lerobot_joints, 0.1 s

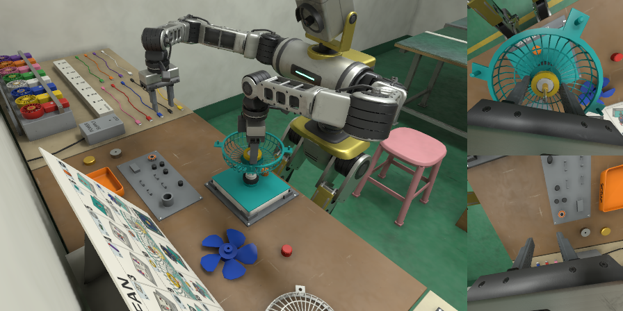R joints 101 56 -87 98 -82 101 -47, 449 -277 197, 0 0 -100, 100 1 0, 45. L joints 110 24 -100 115 -74 81 52, 340 41 155, -1 0 -100, 60 80 0, 60. Torso joints 340. Base. Camera 845 585 718, -49 -61 -62, -79 61 2
{"right_j1.pos": 100.5, "right_j2.pos": 55.8, "right_j3.pos": -86.8, "right_j4.pos": 98.3, "right_j5.pos": -82.2, "right_j6.pos": 100.9, "right_j7.pos": -47.0, "right_grip.pos": 41, "left_j1.pos": 109.5, "left_j2.pos": 24.2, "left_j3.pos": -100.2, "left_j4.pos": 115.4, "left_j5.pos": -74.3, "left_j6.pos": 80.8, "left_j7.pos": 51.7, "left_grip.pos": 54, "t1.pos": 340.3, "forward.pos": 0.0, "left.pos": 0.0, "turn_left.pos": 0.0}

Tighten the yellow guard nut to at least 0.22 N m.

{"right_j1.pos": 100.6, "right_j2.pos": 55.8, "right_j3.pos": -86.8, "right_j4.pos": 98.3, "right_j5.pos": -82.2, "right_j6.pos": 100.9, "right_j7.pos": -47.0, "right_grip.pos": 41, "left_j1.pos": 112.3, "left_j2.pos": 23.8, "left_j3.pos": -102.9, "left_j4.pos": 115.6, "left_j5.pos": -72.6, "left_j6.pos": 78.2, "left_j7.pos": 79.5, "left_grip.pos": 54, "t1.pos": 340.2, "forward.pos": 0.1, "left.pos": 0.0, "turn_left.pos": 0.0}
